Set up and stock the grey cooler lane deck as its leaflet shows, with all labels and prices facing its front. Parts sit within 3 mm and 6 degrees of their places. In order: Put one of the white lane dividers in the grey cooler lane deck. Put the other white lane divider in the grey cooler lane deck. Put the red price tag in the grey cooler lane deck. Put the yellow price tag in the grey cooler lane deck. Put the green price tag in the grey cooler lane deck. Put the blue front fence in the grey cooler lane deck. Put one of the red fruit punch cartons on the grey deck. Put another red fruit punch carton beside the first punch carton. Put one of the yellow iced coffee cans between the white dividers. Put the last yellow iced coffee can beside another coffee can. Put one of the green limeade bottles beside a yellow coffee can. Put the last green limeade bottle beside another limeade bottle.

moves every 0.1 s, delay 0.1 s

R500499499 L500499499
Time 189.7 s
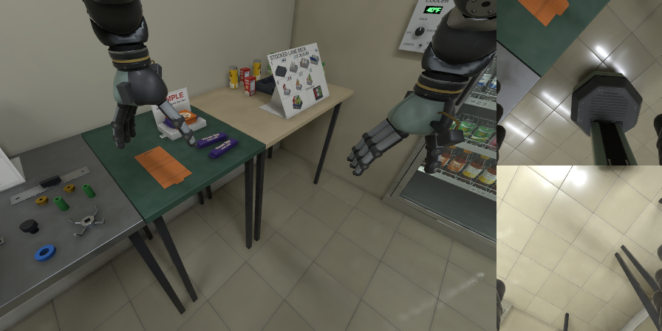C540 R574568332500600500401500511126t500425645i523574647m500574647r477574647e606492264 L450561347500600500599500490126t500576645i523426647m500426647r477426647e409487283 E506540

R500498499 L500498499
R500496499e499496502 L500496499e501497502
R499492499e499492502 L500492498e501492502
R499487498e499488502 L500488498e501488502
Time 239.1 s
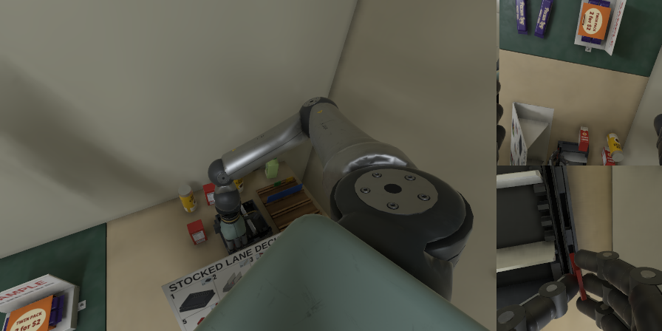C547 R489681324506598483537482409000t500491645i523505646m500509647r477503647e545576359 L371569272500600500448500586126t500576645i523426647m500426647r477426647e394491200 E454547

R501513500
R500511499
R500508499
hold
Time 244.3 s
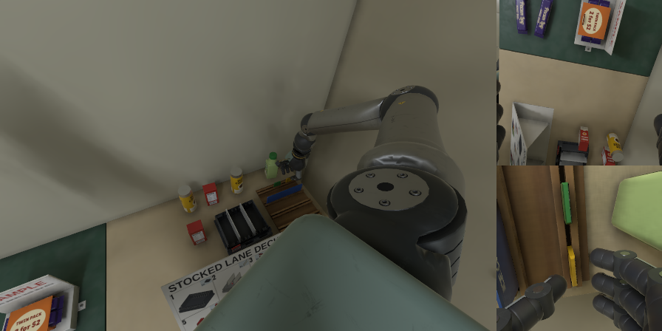C547 R548682404493599514459484590020t500480645i523518646m500518646r477518646e586562347 L370570272500600500448500586126t500576645i523426647m500426647r477426647e394492199 E454547

hold
hold
R500504498t500503500i500497500m500497500r500497500
R500510498t500505500i500495500m500496500r500495500
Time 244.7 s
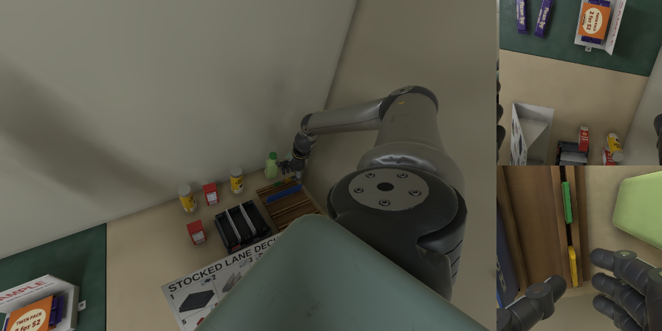C547 R548682404493599514459484590020t500480645i523518646m500518646r477518646e586563347 L370570272500600500448500586126t500576645i523426647m500426647r477426647e394492200 E454547

R501512498m500496500
R501510498500501500500t500505500i500495500m500496500r500495500
R500505498t500505500i500495500m500496500r500495500
R500501498t500505500i500495500m500496500r500495500
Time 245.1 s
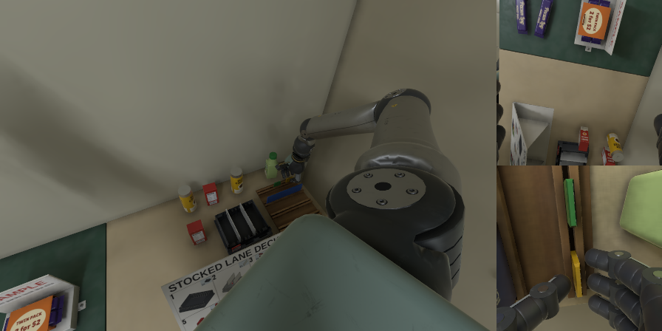C547 R548688404493599514460485590011t500485645i523513647m500514646r477513647e584565348 L370570272500600500448500586126t500576645i523426647m500426647r477426647e394492199 E454547

Rt500505500i500495500m500495500r500495500
Rt500505500i500495500m500495500r500495500
Rt500505500i500495500m500495500r500495500
Rt500502499i500499499m500499499r500500499
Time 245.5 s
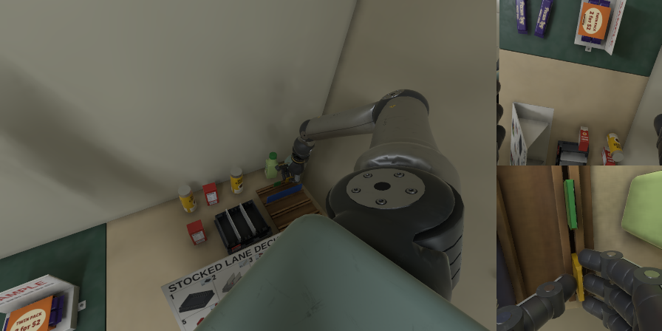C547 R548688404493599514460485590003t500489645i523508647m500510647r477508647e584565348 L370570272500600500448500586126t500576645i523426647m500426647r477426647e394492199 E454547

Rt500505497i500498498m500497498r500499498
Rt500509495i500497498m500495497r500497498
Rt500510495i500496498
Rm500494498r500496499
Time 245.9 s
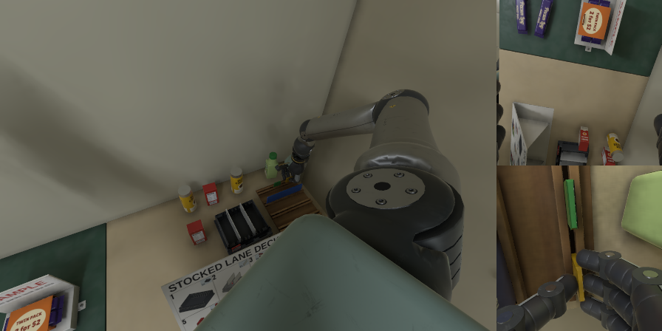C547 R548688404493599514460485590001t500491644i523507646m500510646r477506646e584565348 L370570272500600500448500586126t500576645i523426647m500426647r477426647e394492200 E454547

R500497499r500497499
R500490499
R500480498501499500500
R496468493501493500500
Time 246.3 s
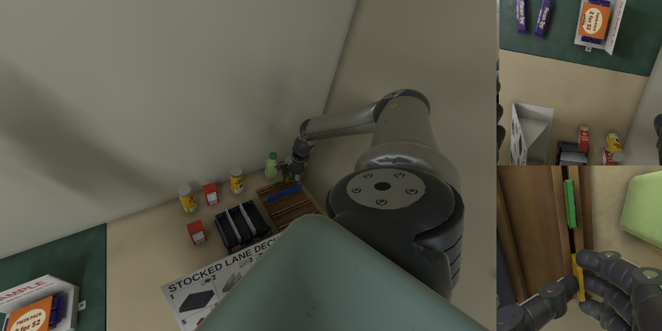C547 R548686404493599514460485590001t500491644i523507646m500510646r477505646e584564347 L370570272500600500448500586126t500576645i523426647m500426647r477426647e394492199 E454547

R492461486500484500500
R485469474499470500500
R478482465499458500500
R475490460499451500500m500493497
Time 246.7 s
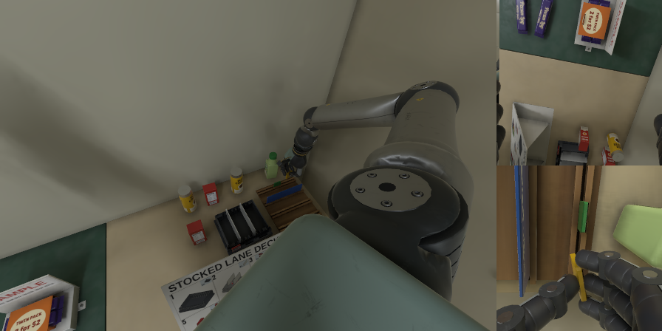C547 R543672396489599511432484571000t500492644i523506646m500510647r477505645e593557342 L370570272500600500448500586126t500576645i523426647m500426647r477426647e393492200 E454547

R474493460500450500500
R474494459500450500500
R475494459499450500500
R474493460499451500500
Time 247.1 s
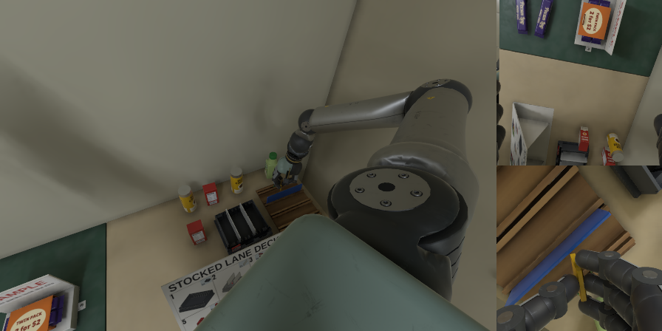C547 R533669381484599503402484514000t500492644i523506646m500510646r477505645e594556341 L370570272500600500448500586126t500576645i523426647m500426647r477426647e394492200 E454547

R474493459499450500500
R474493459500450500500
R473494459500451500500i500497499m500492497r500499500
R473494459499451500500e475508517
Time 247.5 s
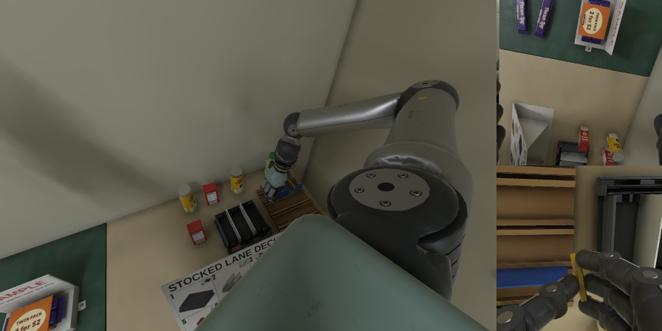C547 R520666361488599490426484435000t500492644i523506646m500510646r477505645e588559346 L370570272500600500448500586126t500576645i523426647m500426647r477426647e394492200 E454547

R474493460499451500500
R473492460500450500500
R475495459500452500500
R474501460500453500500
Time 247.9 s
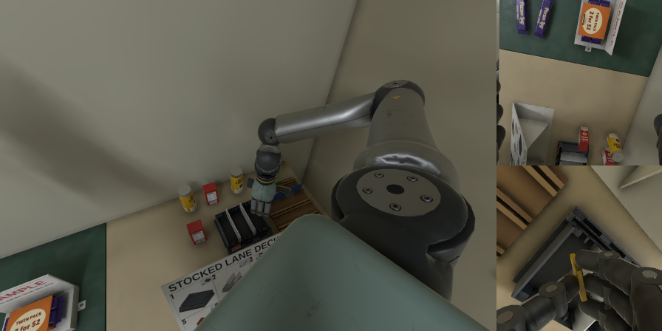C547 R511664345497599484482484403000t500492644i523506646m500510646r477505646e579562351 L371569272500600500448500586126t500576645i523426647m500426647r477426647e394491200 E454547

R476509463500457500500e451515516
R485524474500471500500e461515510
R493535487500486500500e475519503
R499531495500495500500e487516500
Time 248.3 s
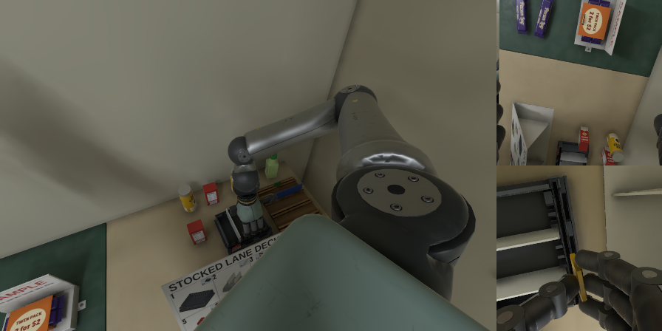C547 R501669331507599486541484410000t500492644i523506646m500510646r477505646e561568358 L371569272500600500448500586126t500576645i523426647m500426647r477426647e394491200 E454547

R502521498
R502510500
hold
R500499499
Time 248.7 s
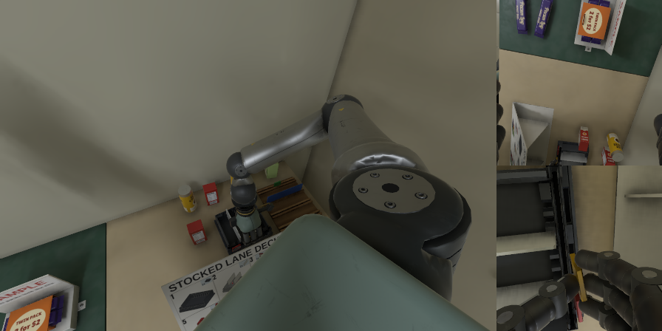C547 R501679330507599486545484412000t500492644i523506646m500510646r477505646e557573357 L371569272500600500448500586126t500576645i523426647m500426647r477426647e394491199 E454547

hold
hold
R501501499499502500500
R501502500498504500500
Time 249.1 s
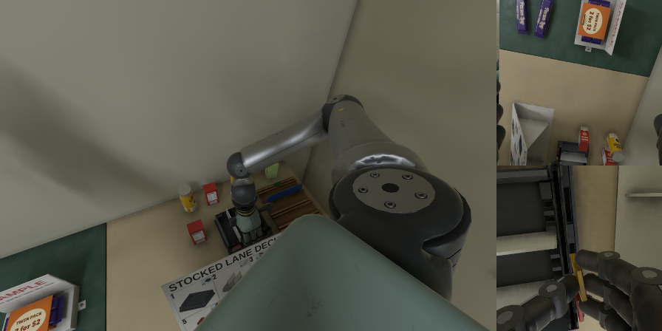C547 R501679330507599486545484412000t500492644i523506646m500510646r477505646e558573357 L371569272500600500448500586126t500576645i523426647m500426647r477426647e394491200 E454547

R502503501497505500500
R501504500497506500500
R501508500498505500500m500491496
R501512500
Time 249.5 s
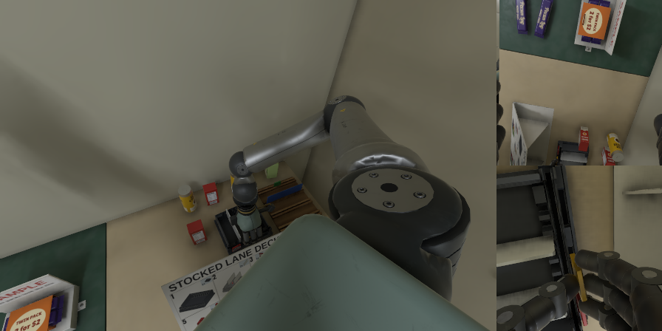C547 R501681330506598481537480409000t500492644i523506646m500510646r477505646e559574357 L371569272500600500448500586126t500576645i523426647m500426647r477426647e394491200 E454547

R501512499499501500500
R500509499
R500505499
R501501499501500500500i500498500
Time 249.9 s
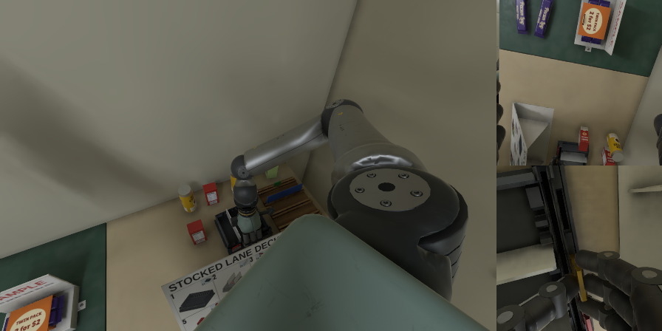C547 R501686331506598480536479409000t500492644i523506646m500510646r477505646e558576356 L371569272500600500448500586126t500576645i523426647m500426647r477426647e394491200 E454547

hold
hold
hold
hold
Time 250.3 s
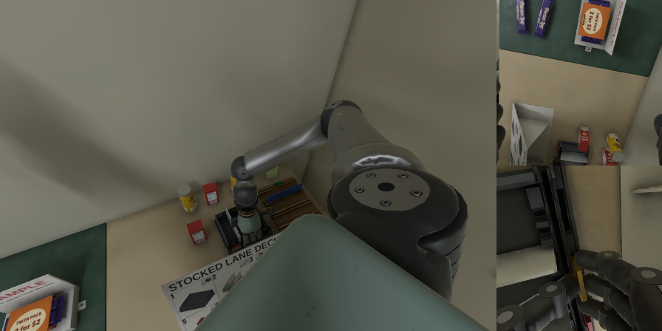C547 R501686331506598480536479409000t500492644i523506646m500510646r477505646e558576356 L371569272500600500448500586126t500576645i523426647m500426647r477426647e394491200 E454547

R500500498
hold
hold
R501500499
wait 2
